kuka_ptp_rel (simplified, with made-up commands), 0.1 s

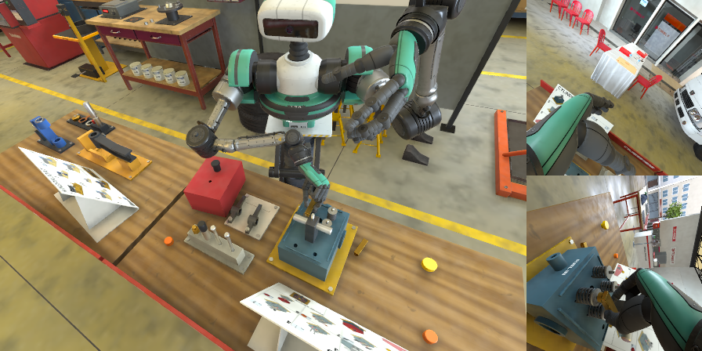R joints 71 24 -80 119 26 -73 10, 447 78 971, 58 -19 -79, 32 95 1, 5, tips 15 33 124, 16 59 126, 6 45 63, -10 42 56, -22 42 51. L joints 94 24 -21 84 60 -95 86, 568 109 1422, 22 -87 -45, -93 -33 17, 96, tips 15 12 123, 21 -106 124, 4 -106 125, -13 -107 122, -28 -104 102. Torso joints 276. Base. Camera 938 73 1647, -66 -19 -73, -17 98 -10

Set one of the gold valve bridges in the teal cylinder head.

R: GRIP(0.0)
R: SET_thumb({thumb_x 0.0, thumb_y -7.0, thumb_z 2.1})
R: SET_index({index_x -1.1, index_y 6.5, index_z 2.5})
